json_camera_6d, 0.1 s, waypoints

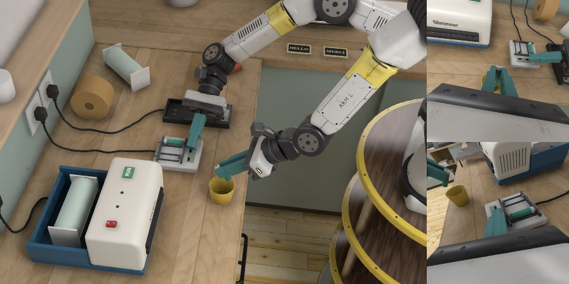R -58 6 1502, -28 91 -31, -95 -23 20, 0. L 23 65 1346, -72 31 62, 30 -67 68, 13. Camera 1100, 2 -71 -71
{"right": {"position": [-0.058, 0.006, 1.502], "rotation": [-0.109, -0.349, -0.931, -0.953, -0.228, 0.197], "gripper": 0.000}, "left": {"position": [0.023, 0.065, 1.346], "rotation": [-0.626, -0.676, -0.389, 0.299, -0.669, 0.680], "gripper": 0.013}}

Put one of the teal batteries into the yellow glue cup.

{"right": {"position": [-0.056, 0.011, 1.509], "rotation": [-0.118, -0.324, -0.939, -0.954, -0.226, 0.198], "gripper": 0.000}, "left": {"position": [0.022, 0.067, 1.348], "rotation": [-0.634, -0.670, -0.386, 0.294, -0.671, 0.681], "gripper": 0.000}}
